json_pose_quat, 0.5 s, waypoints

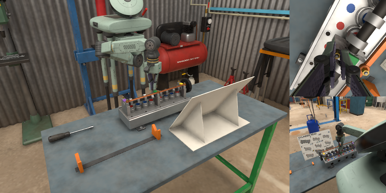R 689 -119 175, 0 0 -100, 87 50 0, 6. Base. Camera 1552 -669 652, -77 44 -47, 51 86 -3
{"arm": {"position": [0.689, -0.119, 0.175], "rotation": [0.001, 0.501, 0.866, 0.001], "gripper": 0.006}, "base": [0.000, 0.000, 0.000]}

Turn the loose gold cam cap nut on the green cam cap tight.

{"arm": {"position": [0.689, -0.120, 0.175], "rotation": [0.000, 0.657, 0.754, -0.003], "gripper": 0.000}, "base": [-0.001, 0.001, 0.000]}
